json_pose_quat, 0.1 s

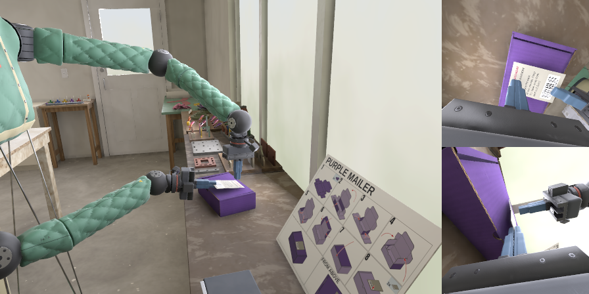R 775 89 87, 98 15 -14, 14 2 99, 0. L 869 123 101, -7 -2 -100, -93 -36 7, 0. Base. Camera 779 -999 560, 3 96 -29, 100 -4 -4
{"right": {"position": [0.775, 0.089, 0.087], "rotation": [0.427, 0.493, 0.572, 0.498], "gripper": 0.000}, "left": {"position": [0.869, 0.123, 0.101], "rotation": [0.028, 0.826, -0.563, -0.021], "gripper": 0.000}, "base": [0.000, 0.000, 0.000]}

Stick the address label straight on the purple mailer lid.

{"right": {"position": [0.772, 0.088, 0.081]}, "left": {"position": [0.865, 0.121, 0.084], "rotation": [0.010, 0.827, -0.563, -0.009]}}
